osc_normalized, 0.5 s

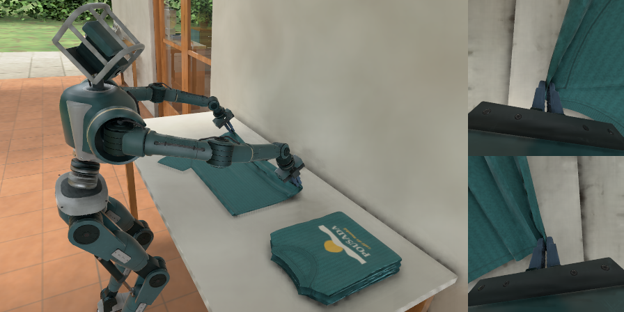R 732 -296 63, 57 1 -82, 82 -1 57, 5. L 734 319 61, 57 -1 -82, -82 -2 -57, 6. Base. Camera -80 -1186 757, 44 78 -45, 89 -46 6

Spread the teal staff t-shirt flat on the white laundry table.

[0.089, 0.005, -0.168, -0.002, -0.033, 0.002, 0.87, 0.092, -0.003, -0.169, 0.001, -0.031, 0.006, 0.87, 0.000, 0.000, 0.000]
